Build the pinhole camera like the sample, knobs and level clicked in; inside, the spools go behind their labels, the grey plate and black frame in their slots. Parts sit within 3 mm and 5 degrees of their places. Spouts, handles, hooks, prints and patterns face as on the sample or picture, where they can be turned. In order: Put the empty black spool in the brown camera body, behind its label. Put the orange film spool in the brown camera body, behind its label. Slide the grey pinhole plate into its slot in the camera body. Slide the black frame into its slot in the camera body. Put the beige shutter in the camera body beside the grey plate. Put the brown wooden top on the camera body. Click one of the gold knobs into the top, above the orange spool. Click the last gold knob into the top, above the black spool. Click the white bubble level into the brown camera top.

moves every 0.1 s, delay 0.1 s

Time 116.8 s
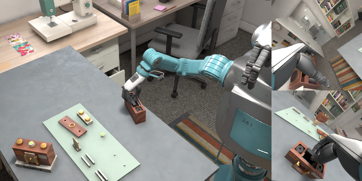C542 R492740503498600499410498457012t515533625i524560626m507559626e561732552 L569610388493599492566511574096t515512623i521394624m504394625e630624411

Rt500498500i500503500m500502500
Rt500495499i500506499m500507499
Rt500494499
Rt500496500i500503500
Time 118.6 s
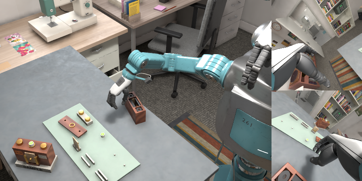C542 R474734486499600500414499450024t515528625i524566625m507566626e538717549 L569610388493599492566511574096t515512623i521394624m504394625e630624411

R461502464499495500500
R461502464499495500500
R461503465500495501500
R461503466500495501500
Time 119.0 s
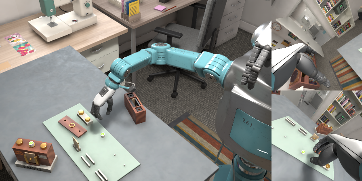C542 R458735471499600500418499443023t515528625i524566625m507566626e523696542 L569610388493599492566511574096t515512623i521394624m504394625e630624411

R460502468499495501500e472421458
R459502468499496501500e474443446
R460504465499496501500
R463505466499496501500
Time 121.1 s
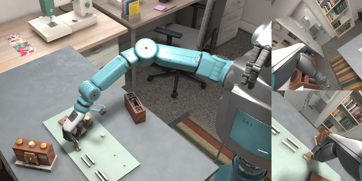C542 R433745449499600499423498436001t515537625i524554627m507553627e507676507 L569610388493599492566511574096t515512623i521394624m504394625e630624411

Rt502516493i498493496m499494495
Rt502518493m499493496
Rt502519493i498493496m499492496
Ri498491497
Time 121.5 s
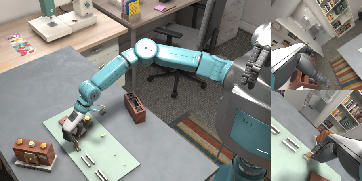C542 R433745449499600499423498436000t515539624i524553626m506553625e507676507 L569610388493599492566511574096t515512623i521394624m504394625e630624411

Rt502517494i498491497m499491496
hold
hold
R500491500
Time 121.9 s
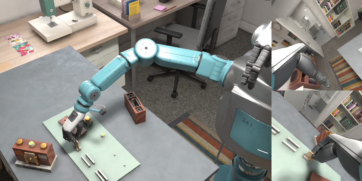C542 R433745449499600499423498436000t515539624i524553626m506553625e507676507 L569610388493599492566511574096t515512623i521394624m504394625e630624411

R502482502
R513476511500502500500
R525475522500504500500
R535480530500505500500
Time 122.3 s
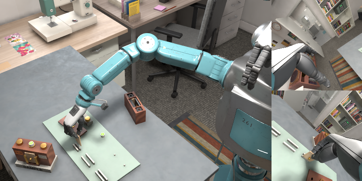C542 R438736454498600499422498438000t515539624i524553626m506553625e510671516 L569610388493599492566511574096t515512623i521394624m504394625e630624411

R542489534500505500500
R544494533500504500500
R543495531499504500500e528584547
R543494532499505500500e530590529
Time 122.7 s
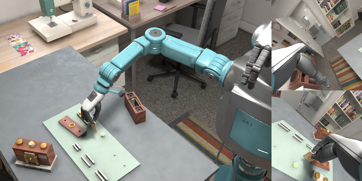C542 R455732467497600497418496443000t515539624i524553626m506553625e520691540 L569610388493599492567511574096t515512623i521394624m504394625e630624411

R543494538500506500500
R544493538501506500500
R544493539501506499500
R543494539501506499500e535530513
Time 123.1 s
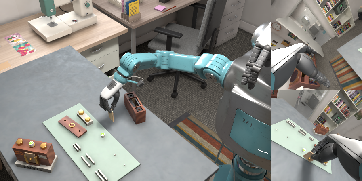C542 R473729483496600497413495450000t515539624i524553626m506553625e535717546 L569610388493599492566511574096t515512623i521394624m504394625e630624412

R544494538501505500500e537524513
R545494537501505500500e537522510
R544495537501505499500i497491496m500492497e537521507
R539497534501505499500e538512510 Le500500498
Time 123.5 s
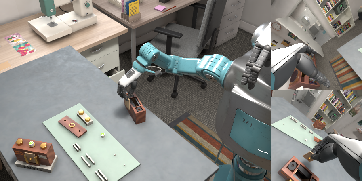C542 R491726498494600497410493457000t515539624i524552626m506553626e551728551 L569610388493599492566511574096t515512623i521394624m504394625e630624412

R533499529501504499500e538502515
R523501519e530496514
R512502510e519495509
R504502504500500499500e509497505 Le500500499
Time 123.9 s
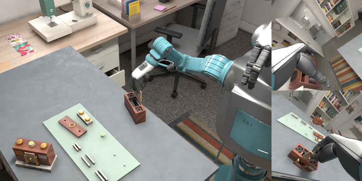C542 R501726507494600497408494460000t515539624i523553626m507553626e563728555 L569610388493599492566511574096t515512623i521394624m504394625e630624410

R501501502
hold
hold
hold
R500501499502500500500
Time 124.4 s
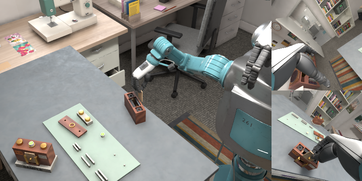C542 R501726507495600497408494461000t515539624i523553626m507553626e564728556 L569610388493599492566511574096t515512623i521394624m504394625e630624411

R500501499504501500500
R500500499504501501500
R499500499504501501500
R500503499
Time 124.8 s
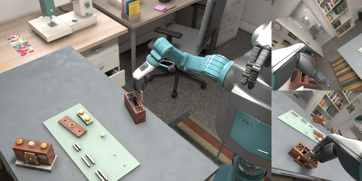C542 R501727507494600502408495461000t515539624i523553626m507553626e563726557 L569610388493599492566511574096t515512623i521394624m504394625e630624411

R500506500
R500509500m499491495
R500510500
R500512500
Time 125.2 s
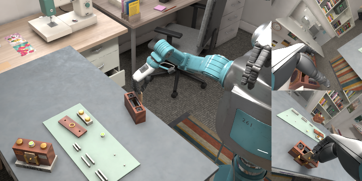C542 R501729507494600503408496462000t515539624i523553626m507553626e565728556 L569610388493599492566511574096t515512623i521394624m504394625e630624411

R500515500
R500516500
R500516500
R500514500
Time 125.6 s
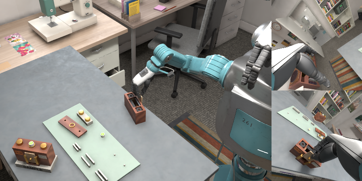C542 R501736507494600503408496462000t515539624i523553626m508552626e569730555 L569610388493599492566511574096t515512623i521394624m504394625e630624411

R500512500
R500507500
hold
R500500500
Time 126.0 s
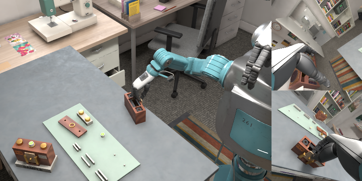C542 R501740507494600503408496462000t515539624i523553626m508552626e572732555 L569610388493599492566511574096t515512623i521394624m504394625e630624411

hold
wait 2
Re497510492
Re495516487
Rt502513496i499494498m498493497e495516486
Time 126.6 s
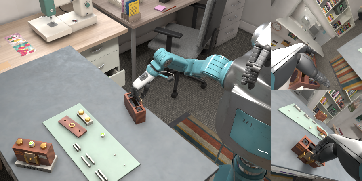C542 R501740507494600503408496462000t515539624i523553626m508552626e571735552 L569610388493599492566511574096t515512623i521394624m504394625e630624411

R500501500t501504499i500498499m499498499 Le500500501
Rt500499500i500501500m500501500
Rt500499500i499501500m501501500
R500500500t500498500i499502500m501502500
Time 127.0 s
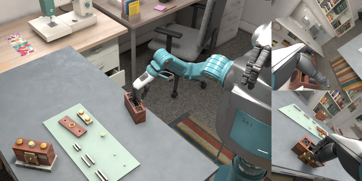C542 R501740507494600503408496462002t515537625i524554626m508554626e570737550 L569610388493599492566511574096t515512623i521394624m504394625e630624411

R500499500t500498500i500502500m500502500
R500496500t500495499i500506499m500507499
R498490499500499500500t500490499i500511499m499512499
R493485497500498500500t500486500i500515500m499516500
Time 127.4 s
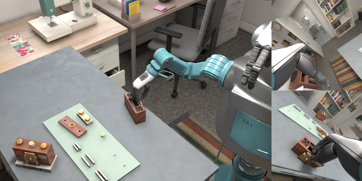C542 R501738507494600504408496461012t515532624i523559625m508560625e568736551 L569610388493599492566511574096t515512623i521394624m504394625e630624411

R476488492500496499500t500483500i500518500m499517500
R459495486499494499500t500482500i500518500m499517500
R450501482499492499500t500481500i500518500m500518500
R448504482499491499500t500485500i500515500m500514500
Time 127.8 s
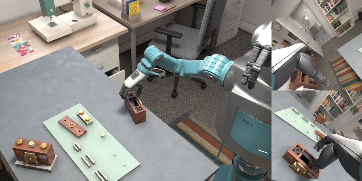C542 R487735501496600502411497454054t515512624i523581625m507581625e553730551 L569610388493599492566511574096t515512623i521394624m504394625e630624411

R447506482500491499500t500492500m500509500e460485489
R446507481499491500500
R446507481499491500500
R447507481499491500500
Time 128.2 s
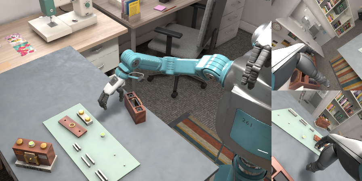C542 R464738493498600501418499442071t515504624i523590625m507590625e536721546 L569610388493599492566511574096t515512623i521394624m504394625e630624411

R450506482499491500500
R454506483499492500500
R462505486500494500500
R472504491500496501500
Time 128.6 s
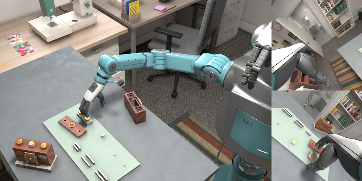C542 R446740486499600501425500434071t515504624i523590625m507590625e523705540 L569610388493599492566511574096t515512623i521394624m504394625e630624411

R479503494499497501500
R481503495499497500500
R480503495499497500500e487507478
R480504493500497500500
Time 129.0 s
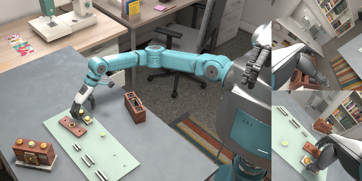C542 R437742484500600500428500430071t515504624i523590625m507590625e517703533 L569610388493599492566511574096t515512623i521394624m504394625e630624411

R477505492500497501500
R473508490500496500500e482513453
R471511489500495500500e479502443
R477514489500495500500
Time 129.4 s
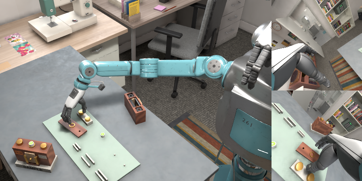C542 R427745480500600500432500426071t515504624i523590625m507590625e510706513 L569610388493599492566511574096t515512623i521394624m504394625e630624411

R485515493500497500500
R492512497
R497506499
R499502501501500501500
